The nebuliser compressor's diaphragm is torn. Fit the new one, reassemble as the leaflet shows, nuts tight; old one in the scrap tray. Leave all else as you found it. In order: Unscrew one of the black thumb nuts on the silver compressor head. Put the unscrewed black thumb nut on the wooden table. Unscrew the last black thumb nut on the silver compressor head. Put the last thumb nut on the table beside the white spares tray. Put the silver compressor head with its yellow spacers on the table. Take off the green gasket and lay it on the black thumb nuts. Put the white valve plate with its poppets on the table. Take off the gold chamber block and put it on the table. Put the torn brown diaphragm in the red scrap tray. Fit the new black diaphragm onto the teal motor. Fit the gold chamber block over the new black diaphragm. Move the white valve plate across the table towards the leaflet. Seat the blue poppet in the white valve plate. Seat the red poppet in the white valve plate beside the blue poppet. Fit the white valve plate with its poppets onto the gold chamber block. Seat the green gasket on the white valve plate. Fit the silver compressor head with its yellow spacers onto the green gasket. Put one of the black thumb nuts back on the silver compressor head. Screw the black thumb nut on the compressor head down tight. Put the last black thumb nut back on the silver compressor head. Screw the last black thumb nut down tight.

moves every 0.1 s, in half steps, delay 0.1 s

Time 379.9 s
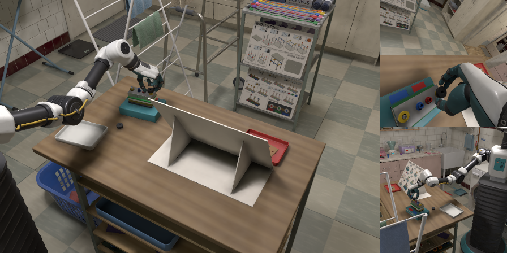C541 R457715561500600500595500530029t513524624i524567625m506568625r490540563l479539557e395684485

R498494498500392500500
R498496498500386500500i500501500r500500502
R498496498500390502500t501499501r500500502l500500501
R498498498502398502500
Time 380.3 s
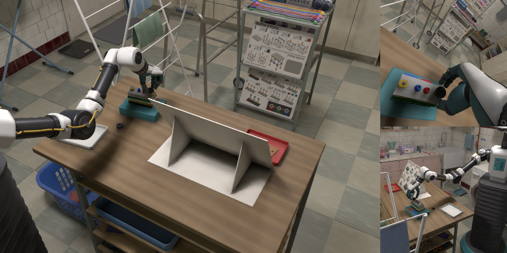C541 R457715561501600499550501587031t514524624i524570625m507570625r490540565l478539559e405690475

R498496498502414502500
R498496498502426502500
R498496498500432502500t500503500i500498500m500498500
R496498496500452502500t500506500i500495500m500495500
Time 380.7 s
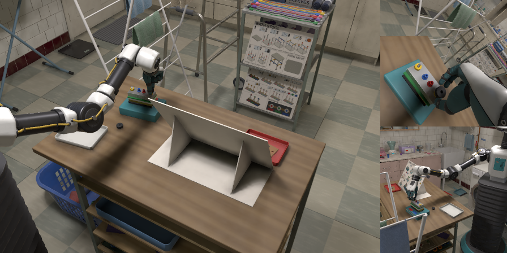C541 R457715561500600499493501600032t515523625i524570625m507570625r490540566l478539559e412682474

R496496496502480500500t500506500
R496496496502500500500t500501500i500495500m500495500
R498496496500506500500t500505499i500499500m500499500
R498496498500526500500t501513497i499497499m500497499r500501498l501500499
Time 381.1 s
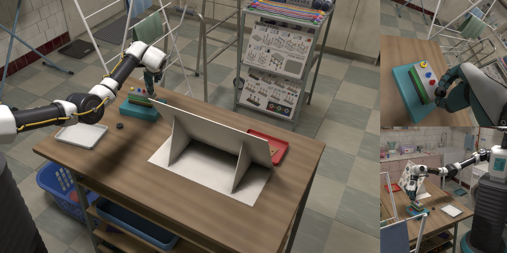C541 R457715561500600500479500598023t515526625i524564625m506564625r490540566l478539559e413675477

R496496498500556500500t502521493i499493497m499493496r500500497l501500497
R496496498500576500500t502524492i499490497m499491496
R496496500500588500500r500500497l501500497
R496496500500598498500t504523492i498489496m500490496r500500497
